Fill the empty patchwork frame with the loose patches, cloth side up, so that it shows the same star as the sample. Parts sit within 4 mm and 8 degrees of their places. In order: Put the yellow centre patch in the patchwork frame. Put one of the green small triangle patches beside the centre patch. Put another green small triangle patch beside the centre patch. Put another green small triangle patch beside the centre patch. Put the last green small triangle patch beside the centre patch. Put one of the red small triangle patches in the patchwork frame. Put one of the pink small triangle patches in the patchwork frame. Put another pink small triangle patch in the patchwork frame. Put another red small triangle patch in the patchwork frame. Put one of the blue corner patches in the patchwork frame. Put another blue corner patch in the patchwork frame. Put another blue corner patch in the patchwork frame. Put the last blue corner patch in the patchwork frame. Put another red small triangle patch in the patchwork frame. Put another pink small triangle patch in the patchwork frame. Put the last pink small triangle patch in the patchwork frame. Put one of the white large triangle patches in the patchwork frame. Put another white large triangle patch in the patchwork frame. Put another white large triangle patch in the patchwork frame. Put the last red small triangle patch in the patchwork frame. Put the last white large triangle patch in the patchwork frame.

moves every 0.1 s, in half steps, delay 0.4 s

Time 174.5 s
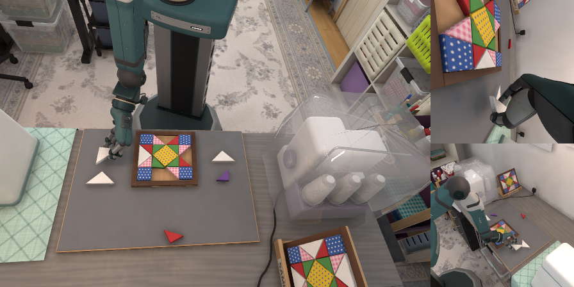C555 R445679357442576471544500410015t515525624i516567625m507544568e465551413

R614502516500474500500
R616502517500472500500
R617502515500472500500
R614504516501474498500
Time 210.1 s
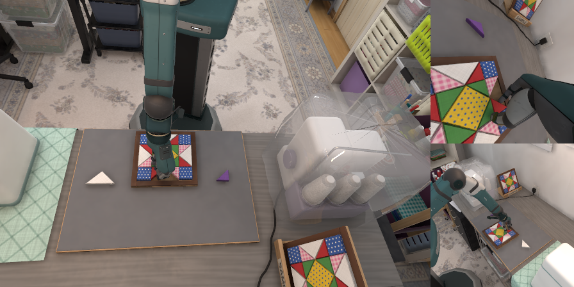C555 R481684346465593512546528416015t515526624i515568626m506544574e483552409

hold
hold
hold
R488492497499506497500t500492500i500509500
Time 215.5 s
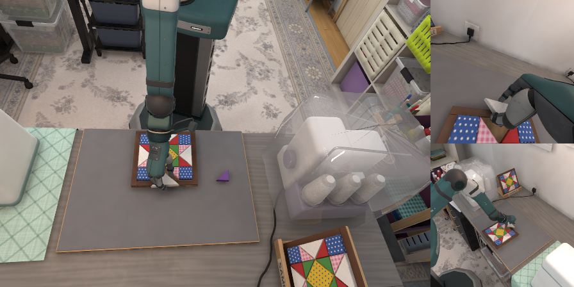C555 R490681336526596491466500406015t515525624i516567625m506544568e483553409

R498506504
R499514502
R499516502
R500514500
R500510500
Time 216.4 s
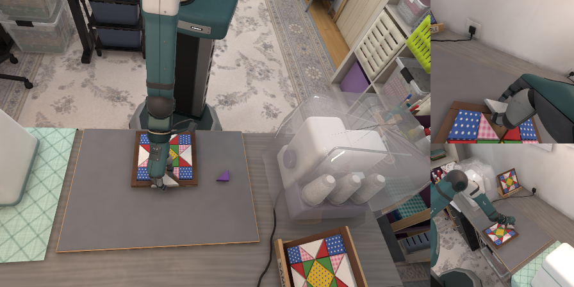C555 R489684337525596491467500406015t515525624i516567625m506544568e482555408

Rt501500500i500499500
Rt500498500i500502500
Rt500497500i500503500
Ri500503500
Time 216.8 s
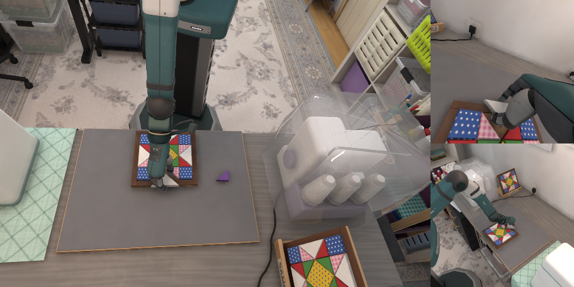C555 R490684337525596491467500406015t515525624i516567625m506544568e483555407

Rt500499500i500503500m500500502
Rm500500504
Rt500499500m500500504
R501500498504500500500m500500503
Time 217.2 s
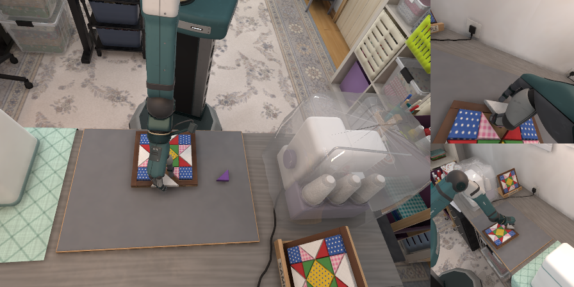C555 R490684337525596491467500406019t516523624i516569626m506544568e483555407

R502498496513500500500
R501496494518500500500m500500502
R501498494520498500500
R502498501517498501500
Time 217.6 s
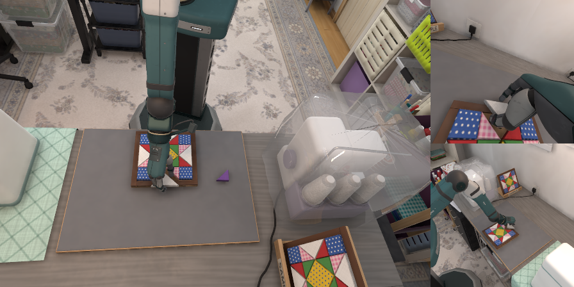C555 R490684337525597492467500406021t515522624i516572626m506544572e483555407

R500500513
R498500519
R499502517
R498502514
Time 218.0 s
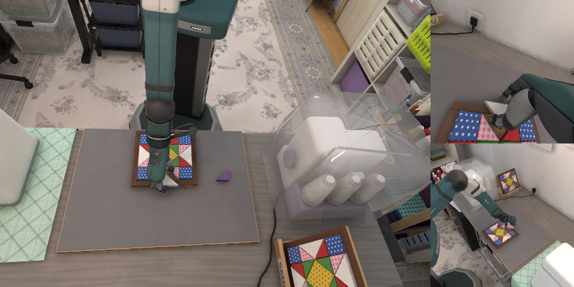C555 R490684336525597503467511406022t515521624i516572626m507544574e483555408

R498502514
R498502514
R498502513
R499502511
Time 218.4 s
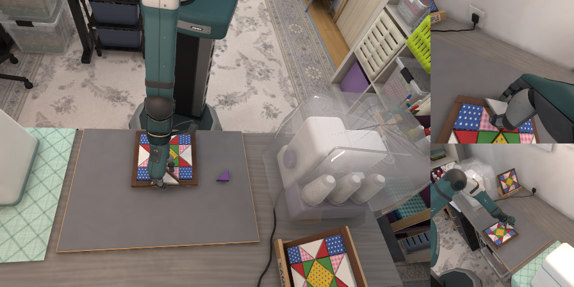C555 R490683340524597506468514406022t515521624i516572626m507544574e483553409

R499502506
R500502504
hold
R500496500
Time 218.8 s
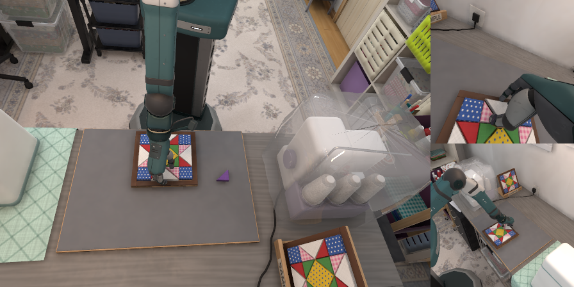C555 R489683343524597506468514406022t515521624i516572626m507544574e482552409

R500486496
R501484494
hold
R500500500
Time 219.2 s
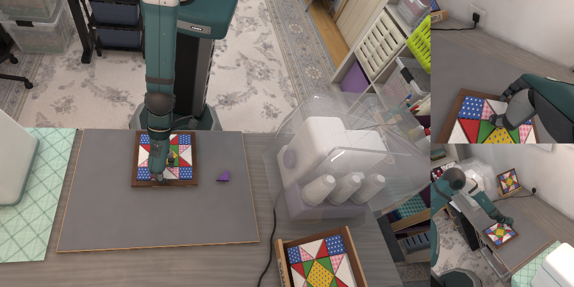C555 R489683343524597506468514406022t515521624i516572626m507544574e482552410

hold
hold
R496486503t500498500i500502499
R491470509499498502500
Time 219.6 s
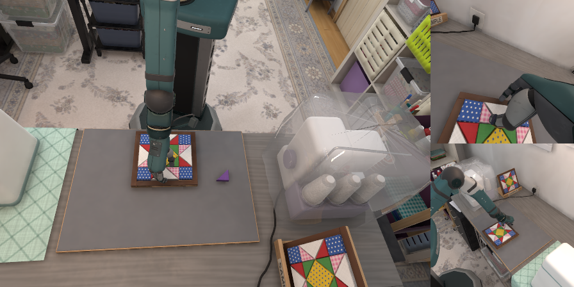C555 R489681343524597506468514406022t515521624i516572626m507544574e483550411

R480456524499494506500i500502500
R468448536498492508500
R455444549497490512500
R447446561495486515500
R442448566496486518500
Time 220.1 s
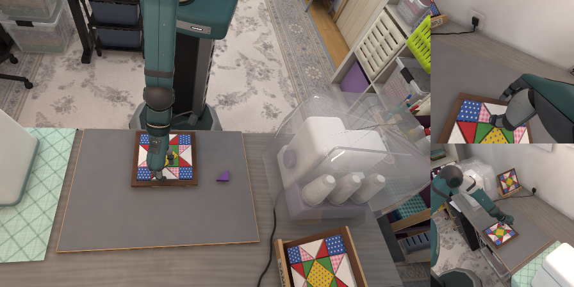C555 R489678343524597506468514406023t515521624i516573625m507544574e482547413

R440452567496488518500
R444456562494490517500
R449464556495492515500
R461474541498494513500
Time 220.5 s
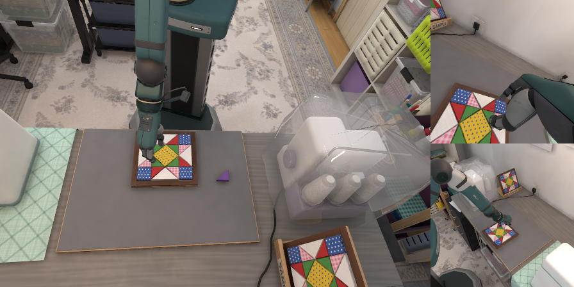C555 R479665354515599505474508404025t515520624i516575625m507544574e478535423

R471484528500496509500
R484494515500498504500
hold
hold
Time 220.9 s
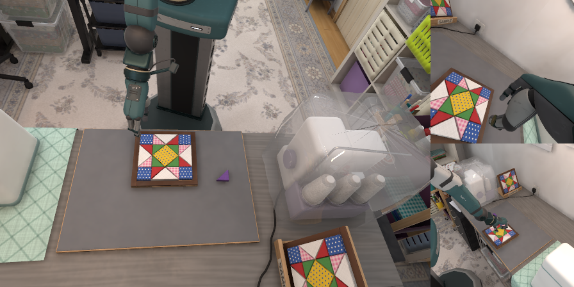C555 R469656365503600501481502402025t515520624i516575625m507544574e475525436

hold
hold
hold
hold
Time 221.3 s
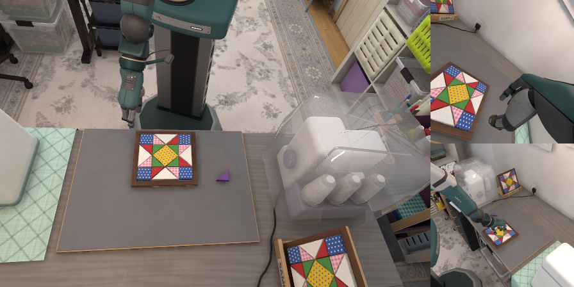C555 R464653371498600500483500401025t515520624i516575625m507544574e474523440

hold
hold
hold
hold
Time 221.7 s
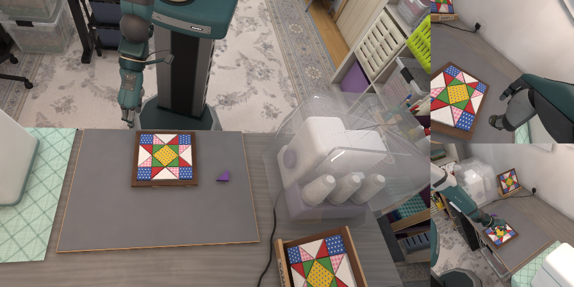C555 R464653371498600500483500401025t515520624i516575625m507544574e474523440

hold
hold
hold
hold
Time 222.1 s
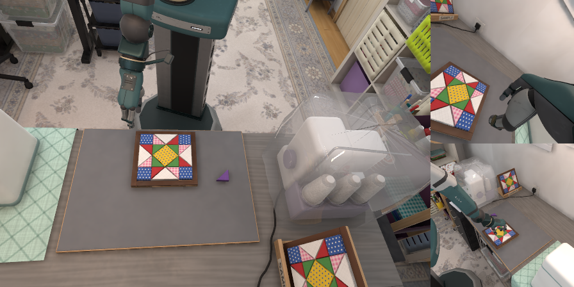C555 R464653371498600500483500401025t515520624i516575625m507544574e474523440

done
